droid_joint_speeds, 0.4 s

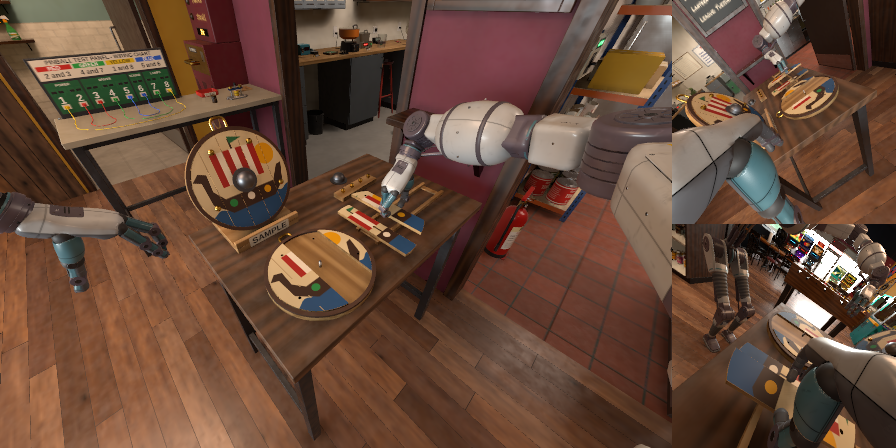R joints 118 55 -106 66 133 -86 -108, 742 -450 882, 0 0 -100, -37 93 0, 29, tips 24 24 135, 24 92 136, 9 55 79. L joints -31 126 45 102 136 -40 -54, 708 238 971, 0 0 -100, -30 96 0, 119, tips 21 14 152, 30 -130 154, 6 -130 154. Torso joints 422. Base. Head -23 41. Camera 220 -33 1383, 70 -29 -65, -39 -92 0

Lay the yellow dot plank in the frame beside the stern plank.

[0.10, 0.07, -0.06, 0.62, -0.07, 0.34, 0.43, 0.88, 0.000, 0.000, 0.000, 0.000, 0.000, 0.000, 0.000, 0.000, 0.000, 0.00, 0.00, 0.00, 0.00, 0.00, 0.00, 0.00, 0.00, 0.000, 0.000, 0.000, 0.000, 0.000, 0.000, 0.000, 0.000, 0.000, 0.000, 0.000, 0.000, 0.000, 0.00, 0.00]
